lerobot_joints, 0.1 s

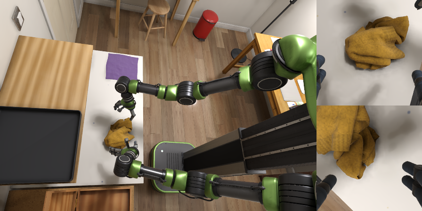R joints 9 28 53 27 -112 25, 589 -234 933, 12 16 -98, 81 -58 1, 100, tips 0 -59 146, 12 58 147, -12 58 147. L joints -13 23 62 42 -101 23, 576 -21 955, 25 -45 -86, -93 -35 -8, 126, tips 0 75 145, 12 -74 147, -12 -74 147. Torso joints 816. Base. Camera 649 195 2041, -23 -40 -89, -97 -1 25
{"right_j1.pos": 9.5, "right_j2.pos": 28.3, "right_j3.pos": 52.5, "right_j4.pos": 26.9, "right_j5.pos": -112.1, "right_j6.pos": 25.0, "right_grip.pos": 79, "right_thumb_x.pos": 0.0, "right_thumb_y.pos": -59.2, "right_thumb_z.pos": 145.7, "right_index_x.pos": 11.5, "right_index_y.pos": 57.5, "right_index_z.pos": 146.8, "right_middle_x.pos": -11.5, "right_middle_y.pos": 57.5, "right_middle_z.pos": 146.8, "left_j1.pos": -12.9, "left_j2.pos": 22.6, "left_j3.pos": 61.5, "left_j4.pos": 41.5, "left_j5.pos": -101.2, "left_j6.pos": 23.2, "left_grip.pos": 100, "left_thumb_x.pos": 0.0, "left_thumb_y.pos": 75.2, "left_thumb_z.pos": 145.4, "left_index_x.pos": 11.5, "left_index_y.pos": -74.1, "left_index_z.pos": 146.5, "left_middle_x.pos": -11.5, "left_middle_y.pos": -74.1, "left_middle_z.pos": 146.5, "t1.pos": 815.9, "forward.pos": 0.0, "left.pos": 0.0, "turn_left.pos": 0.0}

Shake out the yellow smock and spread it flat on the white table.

{"right_j1.pos": 11.2, "right_j2.pos": 24.4, "right_j3.pos": 56.9, "right_j4.pos": 32.5, "right_j5.pos": -107.7, "right_j6.pos": 32.0, "right_grip.pos": 63, "right_thumb_x.pos": 0.0, "right_thumb_y.pos": -47.7, "right_thumb_z.pos": 145.7, "right_index_x.pos": 11.5, "right_index_y.pos": 46.1, "right_index_z.pos": 146.9, "right_middle_x.pos": -11.5, "right_middle_y.pos": 46.1, "right_middle_z.pos": 146.9, "left_j1.pos": -9.2, "left_j2.pos": 16.8, "left_j3.pos": 68.4, "left_j4.pos": 48.3, "left_j5.pos": -97.2, "left_j6.pos": 21.5, "left_grip.pos": 100, "left_thumb_x.pos": 0.0, "left_thumb_y.pos": 75.2, "left_thumb_z.pos": 145.4, "left_index_x.pos": 11.5, "left_index_y.pos": -74.1, "left_index_z.pos": 146.5, "left_middle_x.pos": -11.5, "left_middle_y.pos": -74.1, "left_middle_z.pos": 146.5, "t1.pos": 815.9, "forward.pos": 0.0, "left.pos": 0.0, "turn_left.pos": 0.0}
